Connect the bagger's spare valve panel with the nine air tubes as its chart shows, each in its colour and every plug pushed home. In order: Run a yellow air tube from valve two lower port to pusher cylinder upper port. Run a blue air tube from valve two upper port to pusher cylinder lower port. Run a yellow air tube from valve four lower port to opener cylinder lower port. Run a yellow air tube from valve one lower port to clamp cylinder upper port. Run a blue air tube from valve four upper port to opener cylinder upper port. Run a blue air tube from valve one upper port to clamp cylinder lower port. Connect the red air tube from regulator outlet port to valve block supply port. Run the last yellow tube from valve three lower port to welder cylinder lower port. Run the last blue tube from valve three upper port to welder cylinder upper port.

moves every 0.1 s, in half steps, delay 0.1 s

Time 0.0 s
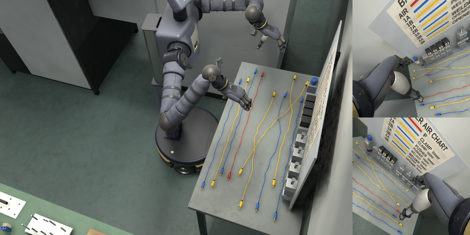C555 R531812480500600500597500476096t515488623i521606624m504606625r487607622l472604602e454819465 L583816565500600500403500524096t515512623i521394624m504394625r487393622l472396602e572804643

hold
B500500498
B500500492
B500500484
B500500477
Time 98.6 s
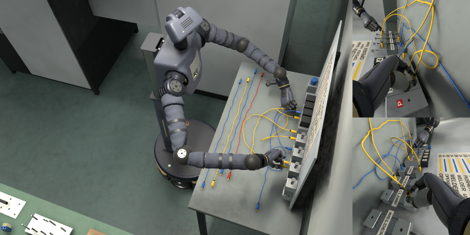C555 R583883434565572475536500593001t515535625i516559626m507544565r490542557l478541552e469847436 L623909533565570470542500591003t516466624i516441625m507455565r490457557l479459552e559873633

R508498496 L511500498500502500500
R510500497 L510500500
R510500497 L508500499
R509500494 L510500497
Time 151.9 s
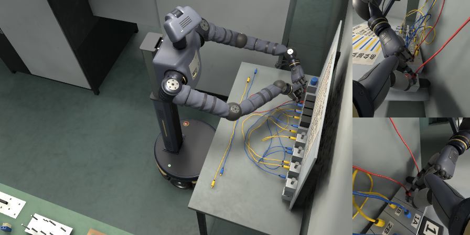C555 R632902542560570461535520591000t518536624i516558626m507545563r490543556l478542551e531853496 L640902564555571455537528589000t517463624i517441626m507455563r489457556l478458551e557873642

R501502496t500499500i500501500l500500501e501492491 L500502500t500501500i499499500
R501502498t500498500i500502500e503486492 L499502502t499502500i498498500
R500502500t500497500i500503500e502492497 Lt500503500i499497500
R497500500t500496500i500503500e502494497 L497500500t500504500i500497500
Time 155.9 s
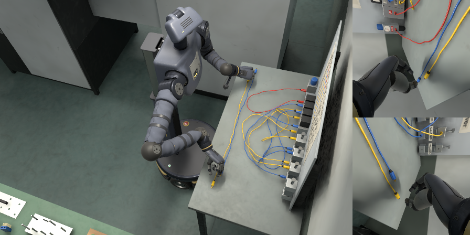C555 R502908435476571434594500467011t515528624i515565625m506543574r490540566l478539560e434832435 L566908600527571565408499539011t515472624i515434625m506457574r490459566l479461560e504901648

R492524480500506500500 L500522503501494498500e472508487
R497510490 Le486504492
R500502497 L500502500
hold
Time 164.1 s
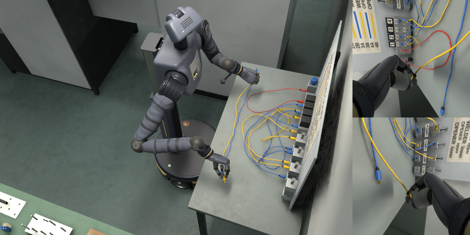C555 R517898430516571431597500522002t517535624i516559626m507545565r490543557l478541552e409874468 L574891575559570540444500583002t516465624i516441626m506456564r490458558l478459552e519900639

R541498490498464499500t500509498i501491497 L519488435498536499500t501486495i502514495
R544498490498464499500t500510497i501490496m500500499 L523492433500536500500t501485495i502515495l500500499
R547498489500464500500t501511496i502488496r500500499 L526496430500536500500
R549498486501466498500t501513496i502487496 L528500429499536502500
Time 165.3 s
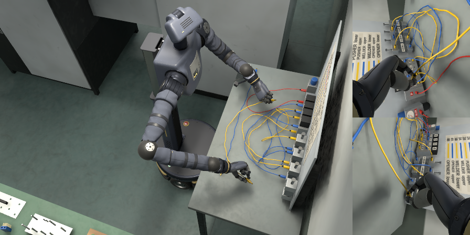C555 R543897424552570451569501573002t516535624i516559626m507545563r490543556l478542551e430831436 L589891538572570499502500600002t516465624i516441626m506455563r490457556l478459551e539893629

R539502491501482498500e513612516 L524512456500518500500
R558502487501472498500t500507498m500500502e543642523 L534520436500526500500m500501502
R569512483500468500500r500500501e577622520 L544528428498530499500i501508497r500500501
R580518478500468500500t500509497i501491497m499500500 L551534428498530499500t501491497i502510497m500499500
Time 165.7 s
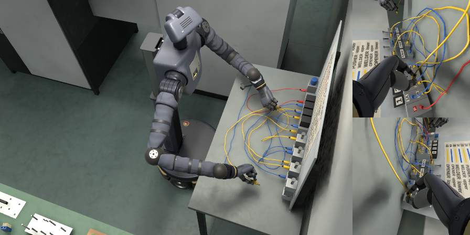C555 R554899421560570461554500584002t516535624i516559626m507545565r490543557l478541552e439856440 L595895524571569487519500598002t516465624i516441626m506456565r490457557l478459552e545889624

R577524479500474500500t501510497i502489497m500500499r500500499l500501500 L553540442500526500500t501489496i502511496r500500499
R566530480498480499500t501512496i502488496m500500498l500501499 L549542459499518502500t501488496i502512496m500499498l500500499
R547534482498486499500t501510497i502489497r500501498 L543540471497512500500t501487495i502514495
R534532483t500508497i501491497 L536538481498510499500t501485495i502515495
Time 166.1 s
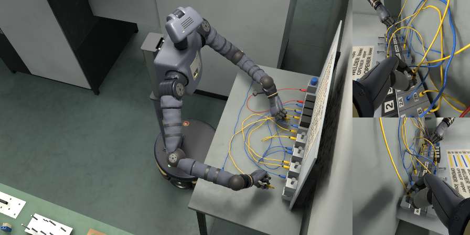C555 R569906417566570472539499592001t516535624i516559626m507545563r490543556l478542551e461867444 L607904514568570476533500594002t516464624i516441626m506455563r490457556l478459551e552883618

R526528487499496502500t500507498i501492498 L529530486t501487496i503517494
R521522491t500506498i501493498m500500501r500500501l501500501 L521522491500504500500t501489497i503515495
R513512495r500499501 L513514495t500493498i502510497
R504504498m500500502l501499501 Lt500494498i501508497m500501501l500500501
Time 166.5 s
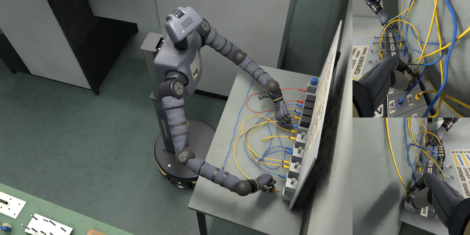C555 R574911415566570474537500593002t516535624i516559626m507545564r490543557l478542552e470868446 L612910512567570474536500593002t515465624i517442626m506455563r490457556l478459551e553881615

Rr500499501 Lr500500501
Lm500501502
Li501508498l501500501
Rt501507498l500500501 L502502501
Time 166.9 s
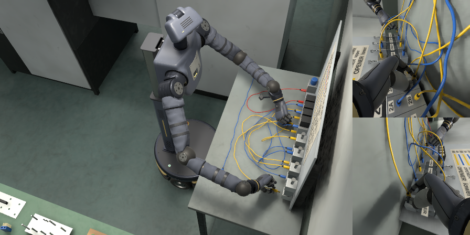C555 R574911415566570473537500593002t516535624i516559626m507545565r490542558l479541552e470868446 L612910512567569474536500593002t515466624i516442626m506456565r490457557l478459552e553881615

R503500500500498500500t501511497i502489496 L506500499498500499500t501488497i502513496
R504498498502498501500t501513496i502487495m500500499r500501499l500501499 L510500497t501486496i502515495m500499499l500500499
R506498499502498504500t501514496i502486495 L511498495r500500499
R506498499500498503500m500500498r500501498 L511498495500500497500m500499498
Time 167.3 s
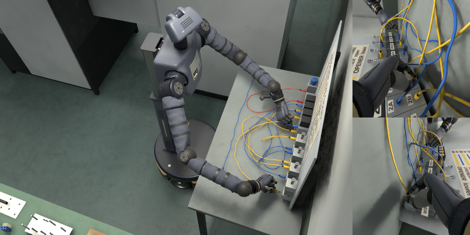C555 R574911415566571475536500593001t516535624i516558626m507545564r490543557l478542552e472868446 L613910511567569474536500593002t515466624i516443626m506455564r490457557l478459552e554881614

R506498499500496503500i502487496 L511498495
R506498499502496504500 L510500497
R508498499 L510500497
R508500496 L510500497
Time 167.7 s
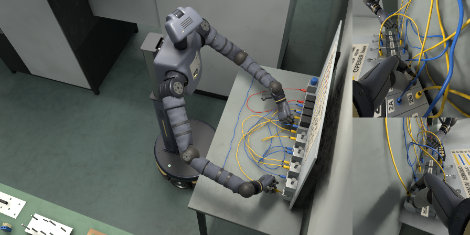C555 R576911415565573477534500594001t516536624i516559626m507545563r490543556l478542551e475866446 L616910510568568473536500593002t515466624i516443626m506455563r490458557l478459551e555880613

R509500494 L512498497t502485495i503515494r499499499
R511500495 L518500496t502482494i503518493
R513500495 L520502497t502479492i504521491
R516502494t501514495i503484494 L518502498500500500500t502477491i504523490
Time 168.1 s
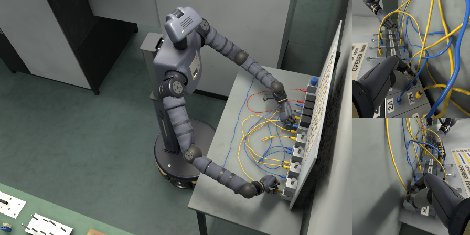C555 R577910414565573477534499594001t516536624i516559626m507545563r490543556l478542551e479866446 L617909509568568473537500593002t516466624i516443626m506455563r490457556l478459551e556879611

R517504493t501517493i503481492 L524504497t502474490i505526488
R519504494t501520492i504478491 L528504498t502472488i506528486
R522504493t501523491i504476490 L526504499t502471488
R526502491t501526489i505474488
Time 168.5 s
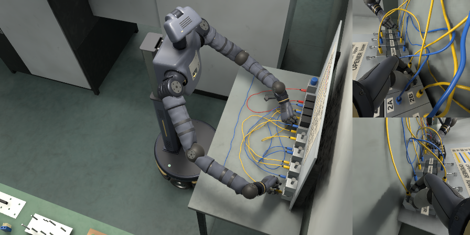C555 R579910413565573477534499594000t518536624i518558626m507545563r490543556l478542551e482864447 L619909509567569473537500593001t517465624i516443626m506455563r489457556l478459551e556877610

R526504491t500527488i503472487 Lt502472488
R522506493
L522506501
Rt501525489i505471486
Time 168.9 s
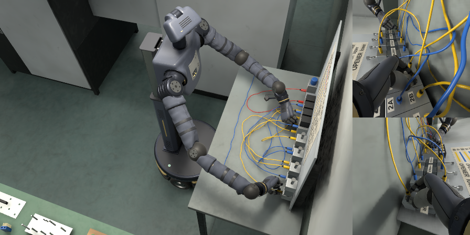C555 R580910412565573477534500594000t518537624i516559626m507545563r490543556l478542551e485864447 L619909509568569473537500593001t517465624i516443626m506455563r489457556l478459551e557877610

Rt500523490i504473488 Lt501475490i505526488
R511504498t500511497i502487496 L514504500t500488497i502512496
R504502501t500499500i500501500 L504502501t500501500i500499500
R502502501t500498500i500502500 L502500501t500502500i500499500
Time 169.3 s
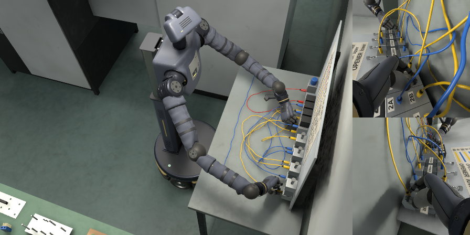C555 R580910413565573477534500594001t518535624i517559626m507545563r490543556l478542551e483864447 L618909509568568473537500593002t517465625i516442626m506455563r489457556l478459551e556878611

R500502500t500498500i499503500 L500500503t500503500i500498500
R497500500t500498500i500504500 L499500502t500504500i500497500
R494496501t499495500i499505500m500499503r500499502l500499501 L496498502t499505500i499494499m500500502r500501502l500501502
R485484504500502500500t498494500m500499507r500500504l500500503 L484486506500498500500i499494499m500502507r500502506l500501503
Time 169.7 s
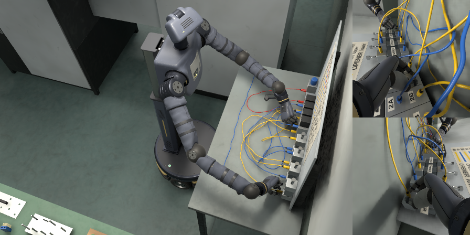C555 R580910413565573477534500594007t517532624i516564626m507544563r490543556l478542551e482865447 L618909509568568473536500593009t517470625i516438626m506455563r490457556l478459552e556878611

R470468511500506500500t498496500i499502499m500500505r500499505l500499503 L469470512500496500500i499496499m500501504r500501504
R453450518500514500500m500500503r500499503l501498506e404496476 L453454525500490500500t499501500i500499500m500501506r500502506l501501505
R440436526498520499500t499500500m500500502r500497504 L441442539500486500500i500501500m500499504r500501505
R438436532498526499500r500498504l500500503 L441446559500478500500t499500500l501501504
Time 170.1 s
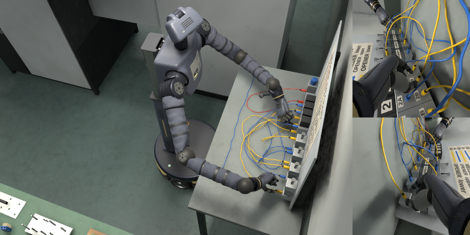C555 R570900416562573470544501590012t515528624i515565625m507544569r490541562l479539557e462863442 L609900515570568478530500595012t516472624i515434625m507456570r490460564l478461557e553882618

R444444534500534500500m500500502l500500502 L450458577500470500500m500500502
R455454532500536500500m499500502r500500502 L458470590500466503500m500500502r500500501l500500502e457536546
R461462531501536498500m499500502r500500502 L463476597500462503500e456534545
R462466529501538498500m500500502 L466480596502462501500m500500502
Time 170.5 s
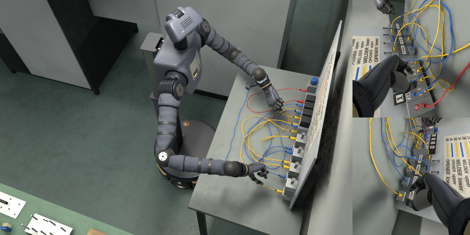C555 R559890421551572453566501575012t515528624i515566625m506543571r490540565l478539559e442851437 L599892534572569495506501600012t515472624i515434625m507456573r490460566l478461560e544889629

R462466529501538498500m500500502 L466480596500462500500
R464468530503536500500m500500502 L466486596500460500500
R463472528502538501500 L470490594502460501500
R461476527500538500500 L472494591503462502500
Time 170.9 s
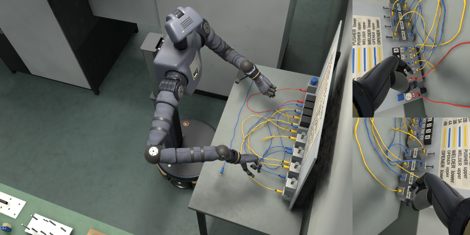C555 R550883427537572441584501553011t515528624i515566625m506543574r490540566l478539559e434838436 L591888556571569516477502597011t515472624i515434625m507456574r490460566l478461560e536893638

R459480527500538500500 L473500589502462501500
R455488529500540500500 L476504589502460501500
R454494531500540500500e493526507 L477506587502460501500
R451502531500538500500 L480510587502460501500
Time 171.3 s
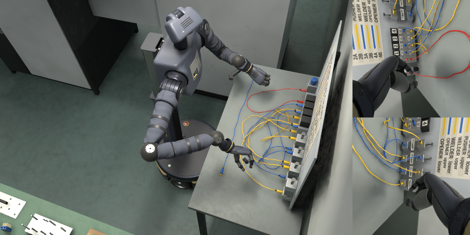C555 R539880434519572433596500527011t515528624i515566625m506543574r490540566l478539559e431837436 L585888576563570535450501587011t515472624i515434625m507456574r490460566l478461560e527896645

R445512532500538500500 L481512585502462501500
R440524536499540502500 L482514583502462501500
R438538539499540502500 L485516583503462502500
R441550539499538502500 L488524582503462502500
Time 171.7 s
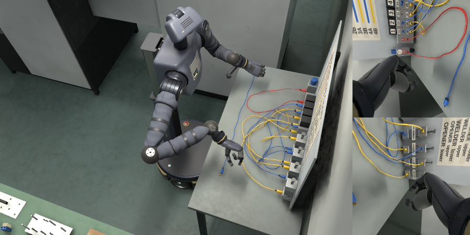C555 R526884441499571430600500498011t515528624i515566625m506543574r490540566l478539559e430850440 L580891595549570551427501569011t515472624i515434625m507456574r490460566l478461560e518896652

R446562538499538502500 L489534581502462501500
R458570531499534502500 L496546571502466501500
R470574525500528503500 L503556558502470501500
R483572517500522503500 L507556545502476501500
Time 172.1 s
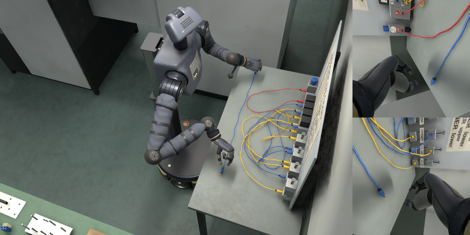C555 R515898448482571432596500473011t515528624i515566625m506543574r490540566l478539559e430868449 L578901611534570562412500548011t515472624i515434625m507456574r490460566l478461560e508895659

R492564511500516500500 L511552533500482500500
R498550506500512500500 L511542523500488500500
R500536503500508503500 L507532515500492500500
R502522501 L504518508500494500500
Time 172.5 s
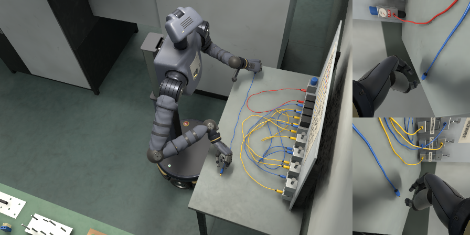C555 R514910450474571434593500464011t515528624i515566625m506543574r490540566l478539559e431876455 L580910617527570566408500538011t515472624i515434625m507456574r490460566l478461560e504895660

hold
L500500500
hold
hold
R500512500 L500512500500502500500
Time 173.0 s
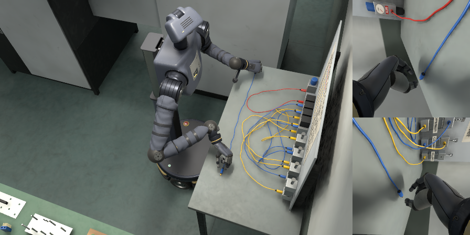C555 R514911450474571434593500464011t515528624i515566625m506543574r490540566l478539559e431877455 L580911617526571566407500537011t515472624i515434625m507456574r490460566l478461560e503895660

R500528500 L498528499
R500534503 L498534499500504500500
R499530502 L498530499
R500522500 L498522499500502500500
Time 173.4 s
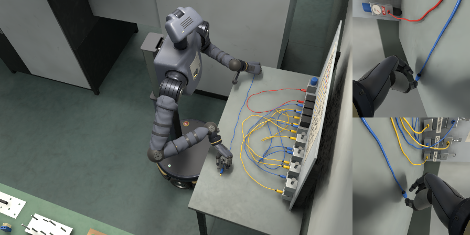C555 R514916450474571434593501464011t515528624i515566625m506543574r490540566l478539559e431878457 L580917617527570565408500539011t515472624i515434625m507456574r490460566l478461560e501895661

R500516500 L498518499
R500510500 L501510498
hold
Rt501503500i500499500
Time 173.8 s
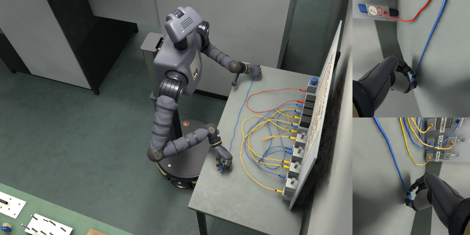C555 R514919450474571434593500464011t515528624i515566625m506543574r490540566l478539559e430879458 L580919617528570565408500539011t514472624i515435625m507456574r490460566l478461560e500895661

Rt501508498i501493498m500500499r500501498l501500499
R500502500500500500500t502513497i502488497m500500497r500500497l501500497 Lt501498500i500501500
Rt502513496i502487496 Lt501495500i501504500
Rm500500497r500500497
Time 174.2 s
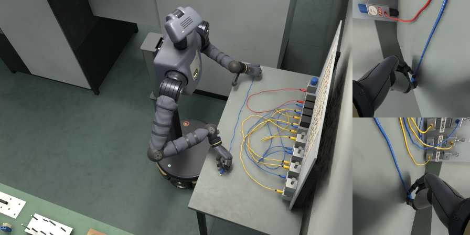C555 R514919450474570434593500464001t515535623i516560624m506543572r490540564l479539557e430879458 L580919617528570565408500539011t514472624i515435625m507456574r490460566l478461560e500895661

Rm500500497r500500497l500500498 Lt501495500i501505500
Ri501492498m500500497r500500497l500500498 Lt500495500i500506500
Rt501508498m500500497r500500497l500501498 Lt500495500
Ri501491498m500500497r500500497l501501498 Lt500495500i501507500
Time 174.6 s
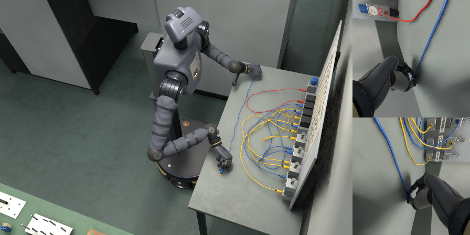C555 R514919450474570434593500464001t515536623i516560624m506543568r490540561l479539555e430879458 L580919617528570565408500539004t515466625i515438626m507456574r490460566l478461560e500895661

Rm500500497l500501498 Lt501497499i501506498
Rt501510497i501490497m500500497r500501498l500501498 L499504502t501492497i502511496m500500498r500500498l501500498
Lt502486495i503516494m500500497r500500497
Lt502485495l501499497
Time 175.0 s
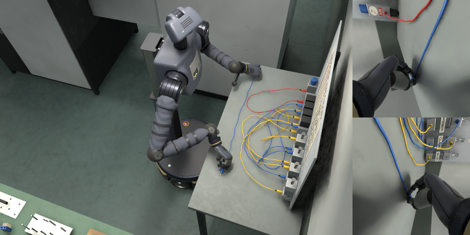C555 R514919450475570434593500464001t515536623i516559624m506543565r491540558l479541552e430879458 L580919617528570565408500539002t515465624i516440626m507456573r490460565l479461559e500895661

Ri502490497m500501499r499501499l500501499 Lm500500497r500500497
Li503516494m500500497r500500497l501500498
Lm500500497l500500498
Rm500501499r500501499 Lm500500497r500500497l500500498
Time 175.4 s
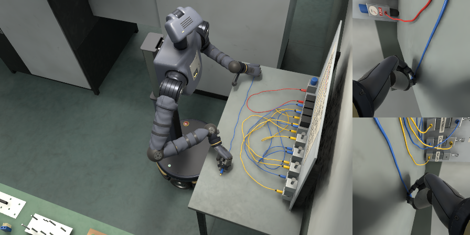C555 R514919450475570434593500464001t515536623i516559624m507544563r490541557l478542551e430879458 L580919617528570565408500539001t515464624i516440626m507456569r490460561l479460556e500895661

R500500500 L497502500
R500498500 L497498500m500500497r500499497l500499498
hold
R501498498t501507498i501492497r500501499 Lt501489496i501512496m500500497r500499498l500499498
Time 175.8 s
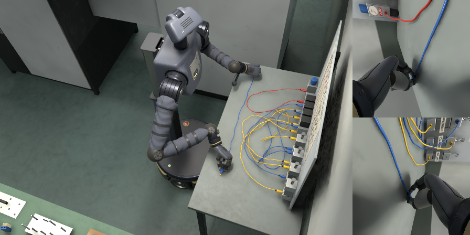C555 R514919450474571434593500464001t515536623i516559624m507545563r490542556l478542551e430879458 L580919617528570565408500539001t515464624i516441626m507456566r490459558l478459553e500895661

Rt501503500i500496499 Lt501493498i500508498m500500497r500499498l500499498
R500498500i500497499m500500501r500501501 Li500507498m500500499
Rm500499502r500500501l500499501 Lt501493498i501507498r500499500l501500500
Ri500496499r500500502e495508511
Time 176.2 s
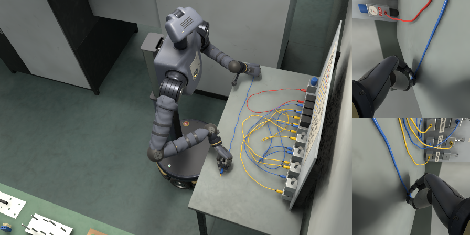C555 R514919450474571434593500464002t515535624i516560625m507545563r490543556l478542551e430879458 L580919617528571565408500539002t515465624i516440626m507456564r490458556l478458551e500895661

Re486528537 Lm500500501
Re479540557
Re481544565
Rt500506498i501494498e484542570
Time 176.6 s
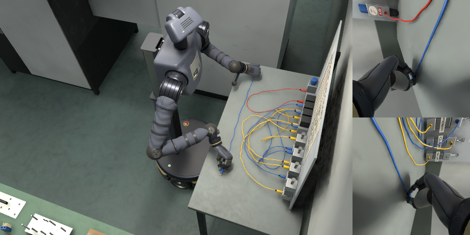C555 R514919450474571434593500464002t515535624i516560625m507544564r490543558l478541552e427886468 L580919617528571565408500539002t515465624i516440626m507456565r490458557l479459552e500895661

Rr500500499e489540573
Rt500505499i501495499l501500500e494538577
Re497536579 L500500500
Re502534583
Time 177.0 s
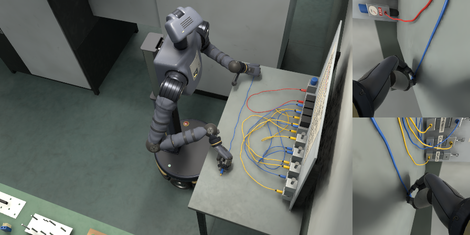C555 R514919450474571434593500464002t515535624i516560625m507544564r490543557l478541552e425895485 L580919617528571565408500539002t515465624i516440626m507456565r490458557l479459552e500895661

Rr500500501e508530585
R500498500e512526583 L500498500
R500480500e514516549 L501480498500502500500
R501458498498498499500i501494498m500500501e510506507 L501458496500504500500
